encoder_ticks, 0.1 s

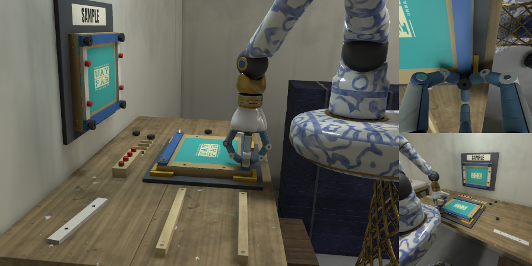R joints -70 45 -53 137 74 36 169, 343 122 50, 0 1 -100, -85 52 1, 20, tips 0 -19 132, 15 8 132, -15 8 131. Torso joints 573. Base. Camera 362 1056 384, 10 -96 -27, -99 -12 3
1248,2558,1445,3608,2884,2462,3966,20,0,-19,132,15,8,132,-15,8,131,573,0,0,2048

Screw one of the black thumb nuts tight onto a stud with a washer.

1241,2562,1436,3608,2885,2470,4000,5,0,-11,127,6,2,125,-7,0,125,573,0,0,2048
